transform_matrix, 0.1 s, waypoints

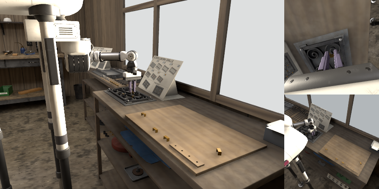R 610 162 83, 1 0 -100, -100 2 -1, 16. Base. Camera 34 -1001 434, 47 84 -28, 87 -49 1
matrix: -0.022 -1.000 0.005 0.610 -1.000 0.022 0.001 0.162 -0.001 -0.005 -1.000 0.083; gripper: 0.016
base: 0.000 0.000 0.000

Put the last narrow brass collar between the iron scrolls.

matrix: -0.004 -1.000 0.007 0.629 -1.000 0.004 0.009 0.263 -0.009 -0.007 -1.000 0.083; gripper: 0.000
